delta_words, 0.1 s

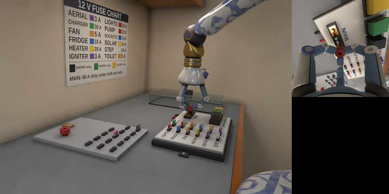R 163 195 746, 1 100 1, 26 0 -97, 20, tips 0 -19 132, 15 8 132, -16 9 132. Base. Camera 254, 1 21 98, 100 -5 0

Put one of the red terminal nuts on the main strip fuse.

R down 1 ccw 3 close 15t500508495i488494491m512493492
